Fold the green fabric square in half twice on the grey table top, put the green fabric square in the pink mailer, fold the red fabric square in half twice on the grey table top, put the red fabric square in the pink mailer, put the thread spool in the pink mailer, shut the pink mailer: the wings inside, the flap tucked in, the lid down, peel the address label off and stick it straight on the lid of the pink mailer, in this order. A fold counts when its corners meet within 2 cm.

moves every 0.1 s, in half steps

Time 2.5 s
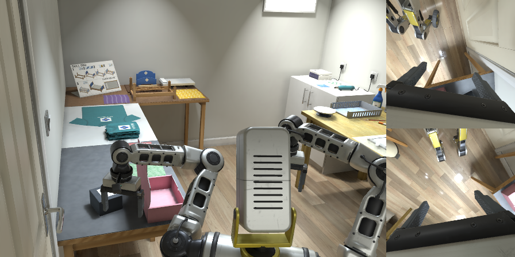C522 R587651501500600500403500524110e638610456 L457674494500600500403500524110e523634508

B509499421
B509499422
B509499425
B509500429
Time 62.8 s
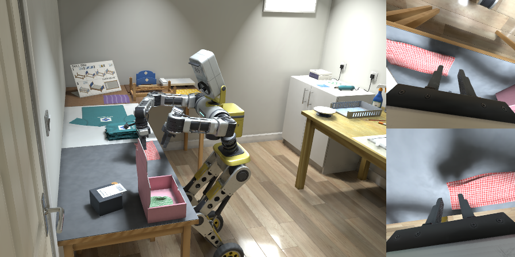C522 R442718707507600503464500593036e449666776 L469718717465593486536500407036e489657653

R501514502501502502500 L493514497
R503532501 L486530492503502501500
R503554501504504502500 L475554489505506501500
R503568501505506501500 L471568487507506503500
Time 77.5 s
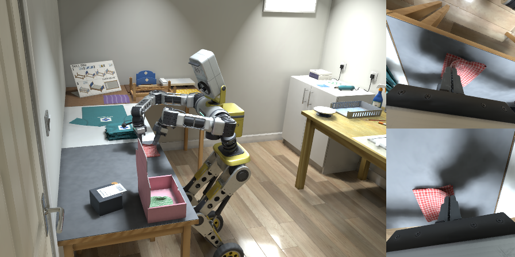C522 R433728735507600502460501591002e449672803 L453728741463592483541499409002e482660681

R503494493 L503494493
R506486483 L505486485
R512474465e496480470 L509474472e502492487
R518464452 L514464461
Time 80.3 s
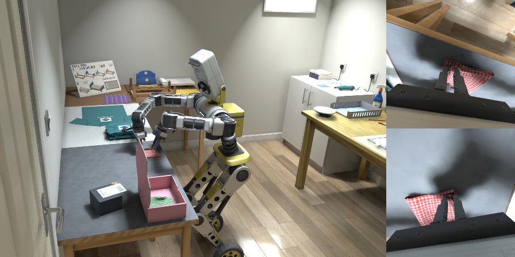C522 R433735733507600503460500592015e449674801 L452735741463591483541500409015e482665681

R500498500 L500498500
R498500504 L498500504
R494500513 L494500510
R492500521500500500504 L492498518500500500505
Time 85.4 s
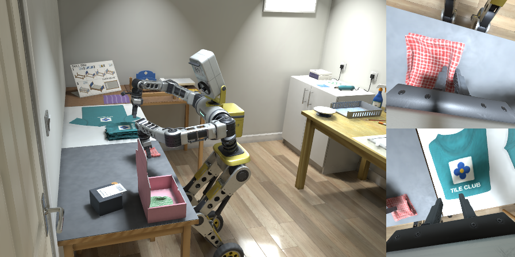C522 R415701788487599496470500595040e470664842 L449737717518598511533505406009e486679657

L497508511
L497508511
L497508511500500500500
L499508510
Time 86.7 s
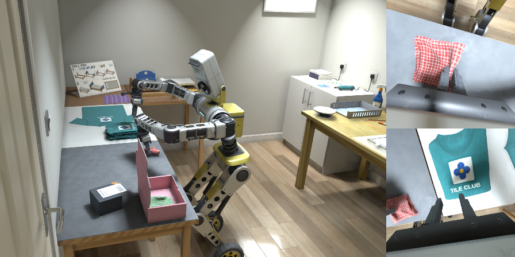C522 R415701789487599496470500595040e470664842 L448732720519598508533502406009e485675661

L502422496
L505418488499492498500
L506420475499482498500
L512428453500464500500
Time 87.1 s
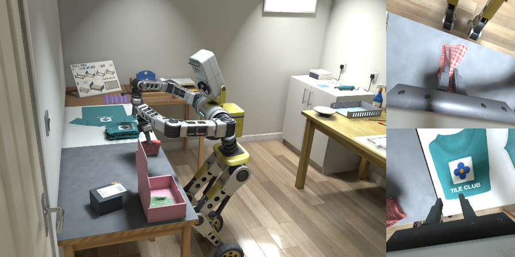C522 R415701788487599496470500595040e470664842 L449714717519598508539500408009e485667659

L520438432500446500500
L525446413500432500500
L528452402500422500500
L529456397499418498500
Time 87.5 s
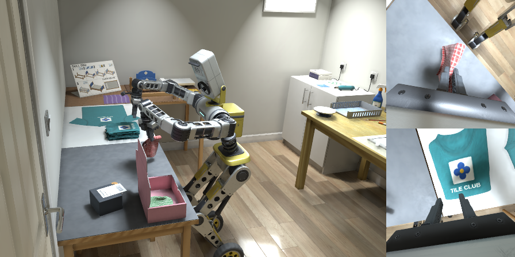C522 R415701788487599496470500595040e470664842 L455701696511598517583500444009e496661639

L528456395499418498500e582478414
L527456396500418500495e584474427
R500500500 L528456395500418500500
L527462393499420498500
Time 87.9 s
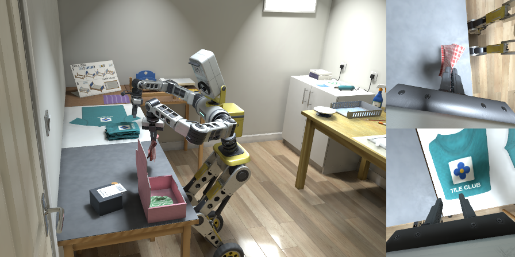C522 R415701788487599496470500595040e470664842 L461691673499598520600501502004e515657622

L526468391499422498500
L527480389500426500500
L529490385500428500500
L528498383499430498500
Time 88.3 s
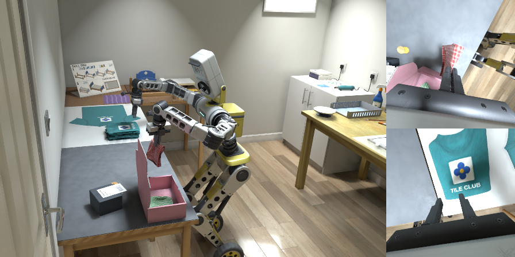C522 R415701788487599496470500595040e470664842 L467687648488598517583500556004e533658613

L527502381499432498500
L527504381500432500500
L528504383498432501500
L528504383497434499500e553504494
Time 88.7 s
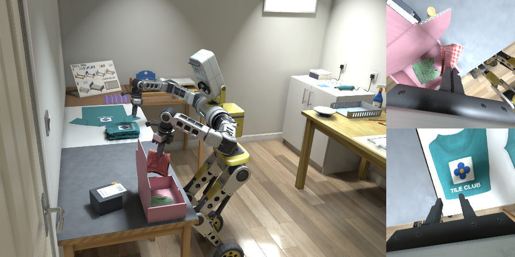C522 R415701788487599496470500595040e470663842 L473688622481598509545500590004e548661609

L529502380499434498500
L529502380500432500500
L530504382498432501490
L527504393497440499500
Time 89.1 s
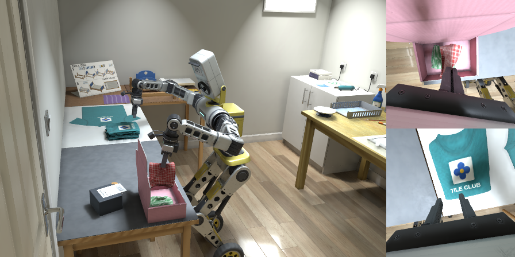C522 R415701788487599496470500595040e470664842 L479689596479598499495500600003e556662609

L523502410497448499500
L516502437498464501500
L510502462500478500500
L504500484
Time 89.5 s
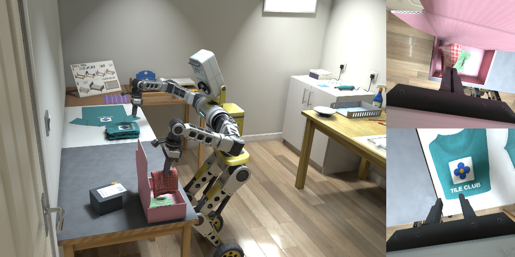C522 R415701788487599496470500595040e470664842 L483689584480598494471500596003e557663609

L501500497
L500500500498500501500
hold
hold
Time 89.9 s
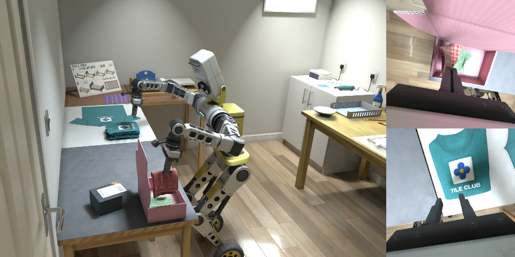C522 R415701788487599496470500595040e470664842 L483689584480598494471500596003e557663609

L498502501
L498512501
L499526498
L499550494
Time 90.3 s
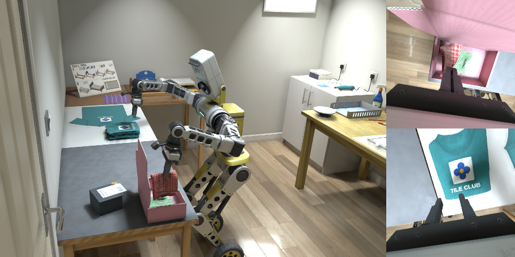C522 R415701788487599496470500595040e470664842 L482693584480598494471500596003e557664609

L499570494
L496580498
L495578503500500500500
L493570516
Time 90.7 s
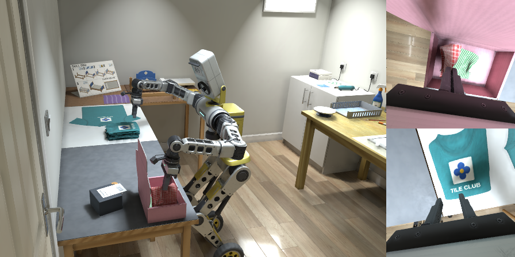C522 R415701788487599496470500595040e470664842 L481710584481598494471500596003e560668609

L491558531
L486548543
L485546546
L485544546
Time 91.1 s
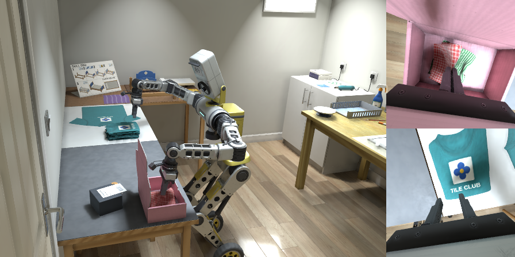C522 R415701788487599496470500595040e470664842 L479720592480598493471501596003e561670609

L487542545
L489540539e493500500
L490538534e490500499
L493534527e492502498
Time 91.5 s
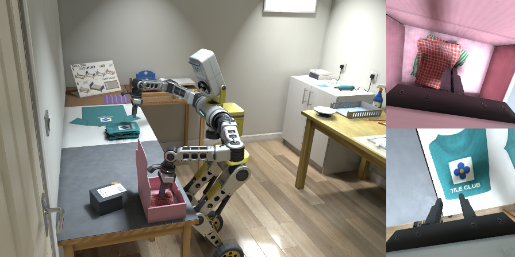C522 R415701788487599496470500595040e470663842 L476730601480598494471500596003e559670608

L495530519e492506498
L495518512e497504499
L498512508e497502499
Le497498499
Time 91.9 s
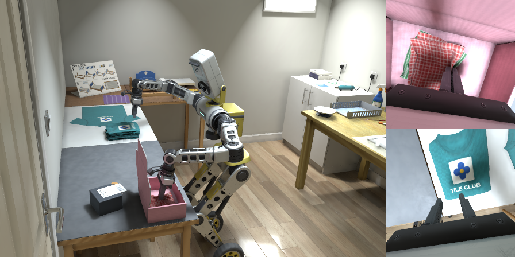C522 R415701788487599496470500595040e470663842 L476734604480598494471500596003e558671608

L500502500500500500523
L500498500
L500498500
hold
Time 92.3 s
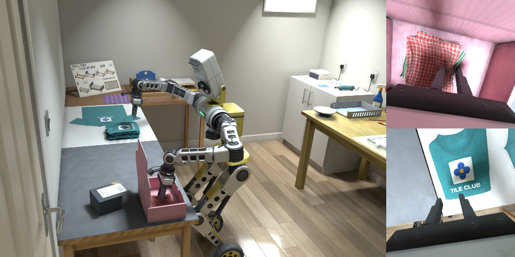C522 R415701788487599496470500595040e470663842 L475733604480598494471500596026e558671608

L499498498
hold
hold
L501494502
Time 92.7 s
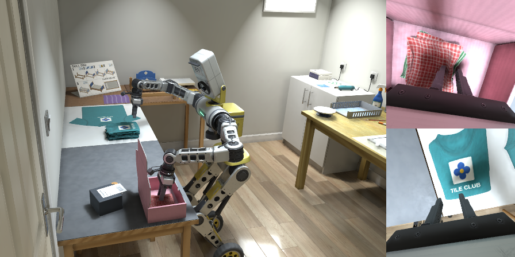C522 R415701788487599496470500595040e470663842 L475733604480598494471500596026e558671608

L501484502
L501466502
L503450505
L506430510
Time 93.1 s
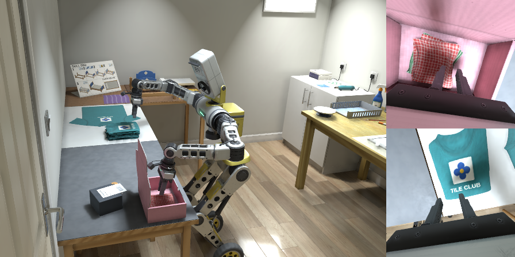C522 R415701788487599496470500595040e470663842 L476724605480598494471500596026e559670608

L510416517
L509416534
L503424556499500503500
L494442580499500505500
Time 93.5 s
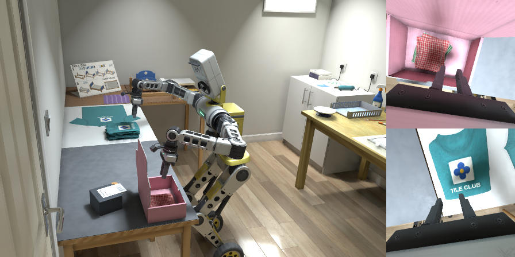C522 R415701788487599496470500595040e470663842 L477707614478597493471500596026e560667609

L488460600499498505505
L481470613499498505500e459478501
L480474619497498507505
L481478609500500507500
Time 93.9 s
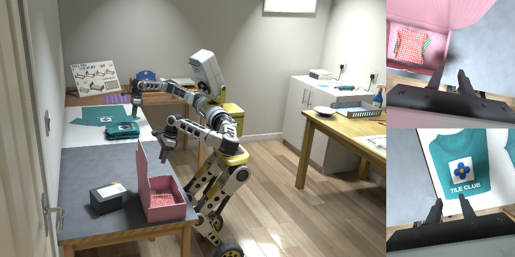C522 R415701789487599496470500595040e470663842 L474700639473596490470501595036e551663609

L485484593501500506504
L489488564500500504500
L493492539
L497496518
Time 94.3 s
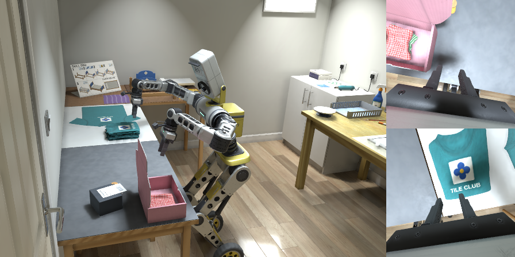C522 R415701788487599496470500595040e470663842 L472698651471595490470500595040e542660610

L499500505500500500500
hold
hold
hold
B500500506
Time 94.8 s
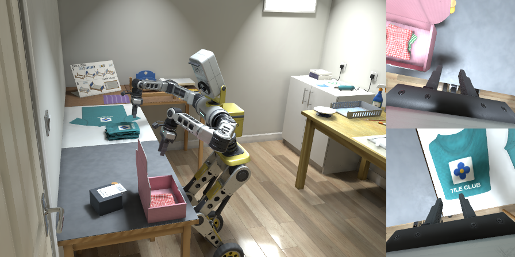C522 R415701788487599496470500595040e470663842 L471698652471595490470501595040e541660611

B501500515
B503500527
R499500498 L502500499 B504500537
R498500497 B504500547
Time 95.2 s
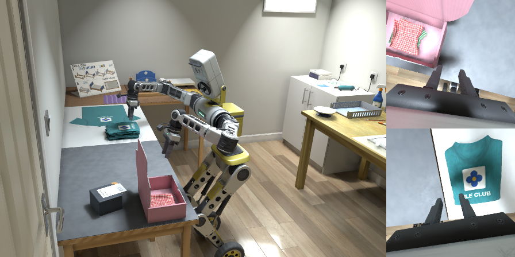C522 R410701775488599495461500592040e462663835 L479698644472595488461501592040e550660610

L502500499500498500500 B504500555
B505500563
B506501569
R501500497 B506501573
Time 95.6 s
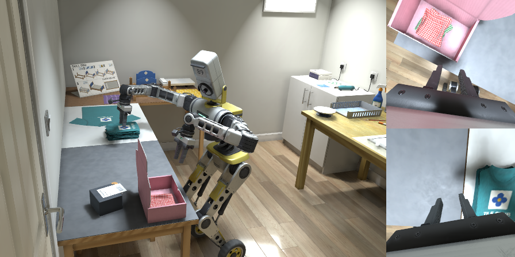C522 R404701750489599493446500584040e443663815 L494698633475595483445501584040e572660611

L502500499 B506501576
B506500578
B507500579
B507500577
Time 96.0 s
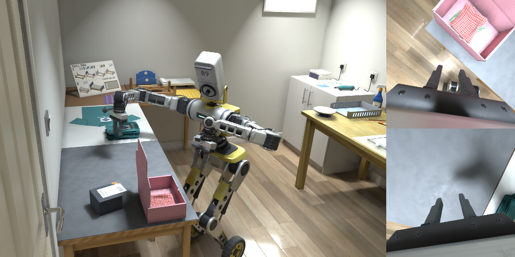C522 R404701709491599490426500567040e426663786 L522698620480595477425500566040e600660619

B506501573
B505501568
B505500562
B505500555
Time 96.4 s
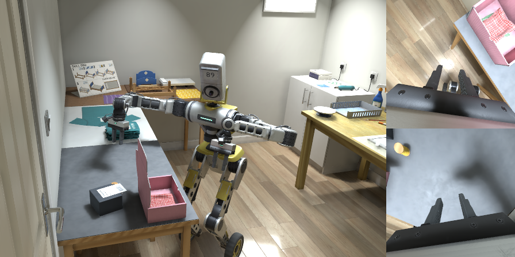C522 R411701679493599489414500551040e416663758 L545698616485595473413500550040e622660631

R498500501 B504500547
R499500503 B503500537
L498500501 B502500526
B501500515
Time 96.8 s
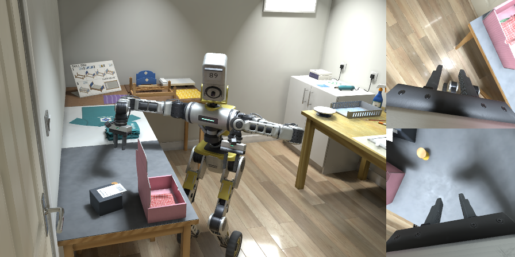C522 R416701665494599488409500542040e414663742 L556698615488595472409500541040e633660639

R498500501 L497500499
hold
hold
hold
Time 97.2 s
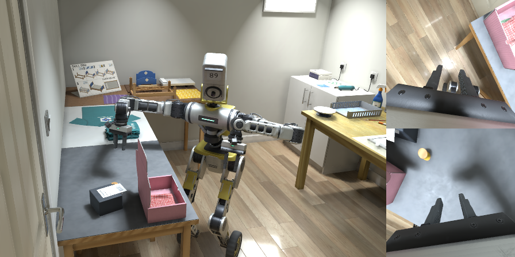C522 R416701665495599488409500541040e414663741 L556698615488595472409501541040e633660640

R500502488498496501500
R500508472494492501503
R501514443489488502500
R501518420486482504507
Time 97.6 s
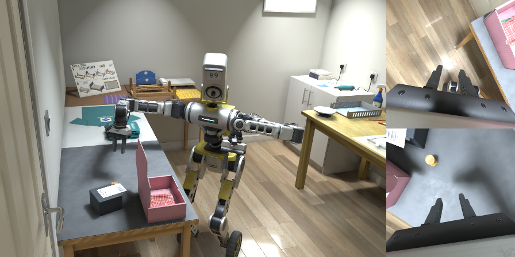C522 R417703656495598482406501535040e414664737 L556698615488595472409501540040e633660640

R501524400482476506500
R502526390480472505514
R502524394480474505500
R503520407482478506507
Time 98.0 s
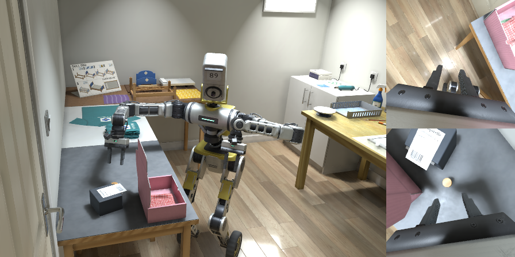C522 R417708633496595468401501516060e416666724 L556698615488595472409501540040e633660640

R501514434486484504500
R500510461490490503500
R499504482
R501500495
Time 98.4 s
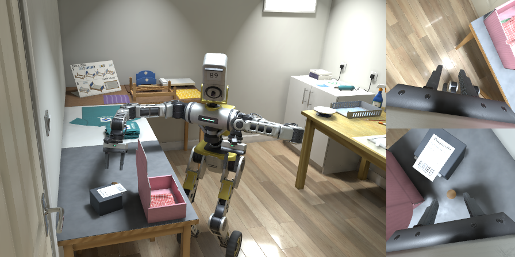C522 R417710626496593463400500510060e418668718 L556698615488595472409501541040e633660640

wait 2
R500500500
hold
R499506498
R500518496
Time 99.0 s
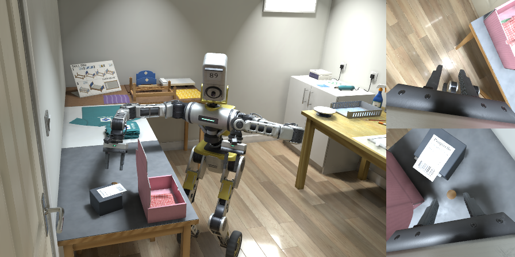C522 R417710626496593463400500510060e418668718 L556698615488595472409501540040e633660640

R500536493
R499556487
R498566485499500498497
R497568488e505520488
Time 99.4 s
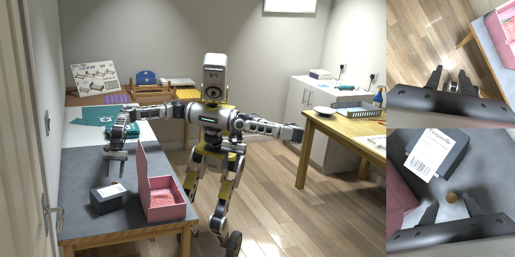C522 R417719623496593463400500510058e419673716 L556698615488595472409501540040e633660640

R499560491
R500552493
R500542496
R499528498
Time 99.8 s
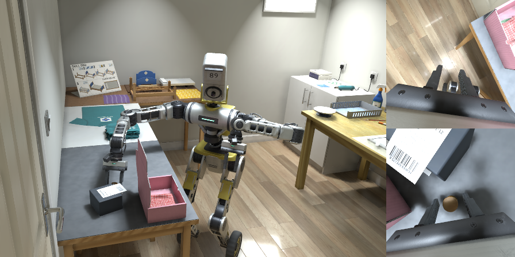C522 R417733621497593463400500510057e420676714 L556698615488595472409501540040e633660640

R499514498
hold
R500502500
R501500502500500500467
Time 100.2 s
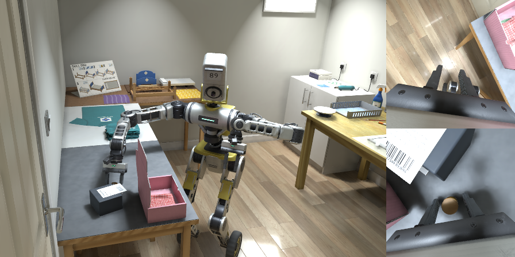C522 R416735621497593463400500510057e420677714 L556698615488595472409501540040e633660640

hold
R500500500
hold
hold
hold
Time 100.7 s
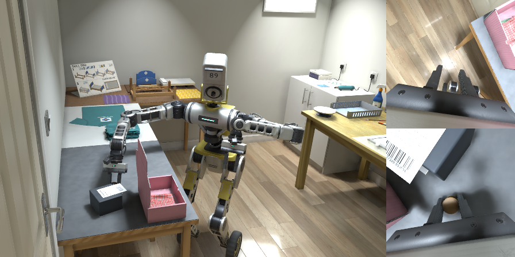C522 R416735621497593463400500510033e420677714 L556698615488595472409501540040e633660640

R500492500
R500480500
R499460503
R501440509
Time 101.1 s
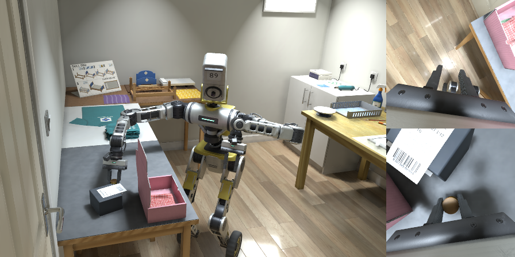C522 R416729622497593462400500510033e420676714 L556698615488595472409501540040e633660640

R503418517
R507408524
R521414539503506501500
R535426558504512500500
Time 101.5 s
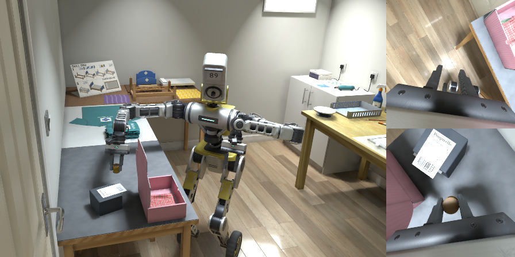C522 R420710629495593463401500513033e418668719 L556698615488595472409501540040e633660640

R552444576503516498500
R568462590505520497500
R575474599508524498500e489482556
R577476598508524498500e493482546
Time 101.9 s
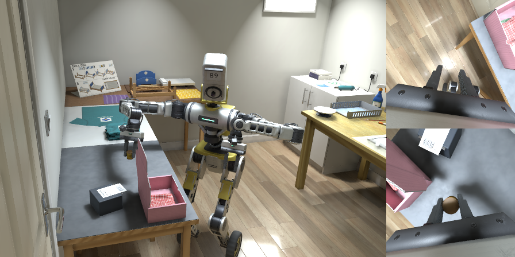C522 R434701649490594467404500528033e415664731 L556698615488595472409500540040e633660640

R570480591506522499500e495488535
R560484578506520499500e496490528
R544488555505514497500
R529492534503508498500
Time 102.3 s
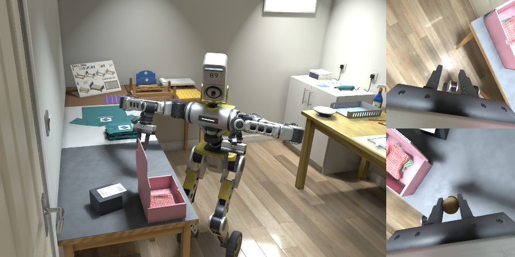C522 R446698663487595471408500540033e414662738 L556698615488595472409501540040e633660640

R514498515502504499500
hold
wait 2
R500500500
B500500497
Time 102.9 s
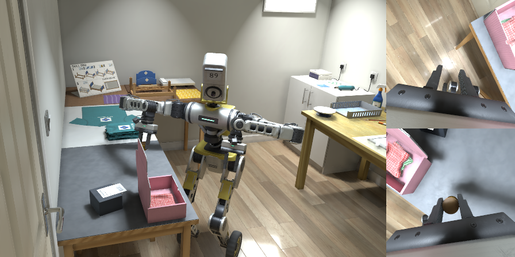C522 R447698664487595472409500541033e414661738 L556698615488595472409501540040e633660640

B500500492
B500500487
B500500482
B500500477
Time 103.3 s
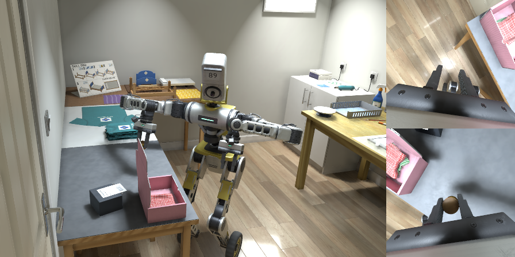C522 R444698668486595472410500544033e414661743 L552698615487595472410501544040e630660637

R499500503 B500500472
L498500501 B500500467
B500500462
B500500457
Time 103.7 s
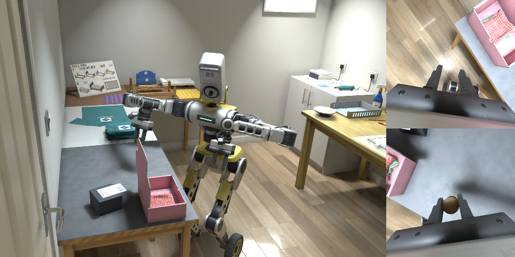C522 R438698678483595474415500553033e416662756 L540698615484595474415501552040e619660628

B500500452
B500500448
R500500500500502500500 B500500444
B500500441
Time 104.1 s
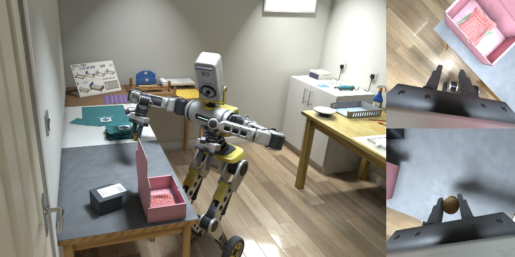C522 R431698696479595477425500566033e421662775 L521698617480595476424501565040e602660618

L497500499 B500500437
R498500501 B500500433
B500500430
B500500427
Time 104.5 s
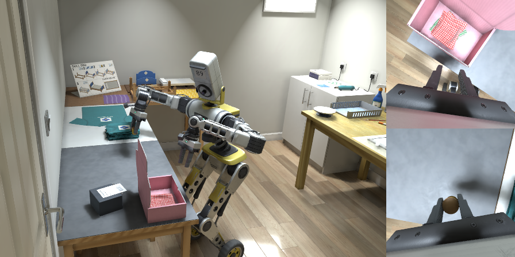C522 R426698716476595481438500578033e432662799 L501698622477595480437501577040e577660608

B500500424
B500500422
B500500420
B500500418
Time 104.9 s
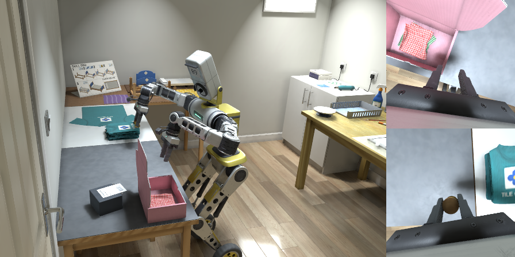C522 R426698747471595488460500592033e451662824 L473698638472595487459501591040e547660604

B500500417
R501500502 B500500416
B500500415
B500500414
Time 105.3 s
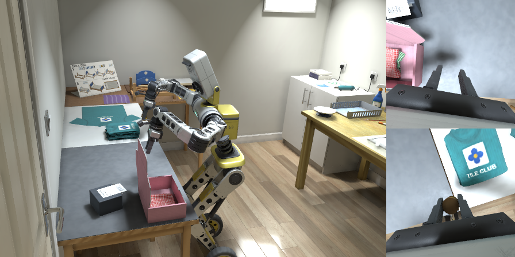C522 R433698777469595495485500599033e477662845 L451698659470595495484501599040e513660608

B500500414
B500500415
B500500416
B500500416
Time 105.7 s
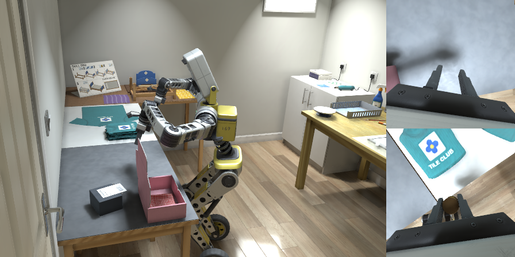C522 R448698804469595504511500599033e508662858 L435698685470595503510501599040e482660620

B500500417
B500500419
B500500421
B500500423
